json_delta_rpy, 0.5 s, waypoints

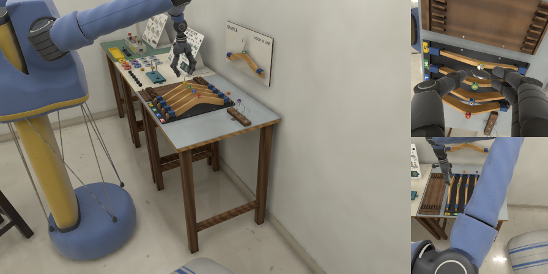R 715 -16 988, 0 -1 -100, 98 19 0, 54, tips 0 -39 177, 15 37 178, -15 37 178. Base. Camera 152 -1672 1651, 32 78 -54, 91 -40 -4

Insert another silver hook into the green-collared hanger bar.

{"arm": {"position": {"x": 0.0, "y": 0.0, "z": 25.0}, "grip": 0.37, "thumb": {"thumb_x": 0.0, "thumb_y": -1.4, "thumb_z": -0.2}, "index": {"index_x": 0.0, "index_y": 1.9, "index_z": -0.3}, "middle": {"middle_x": 0.0, "middle_y": 1.5, "middle_z": -0.1}}}
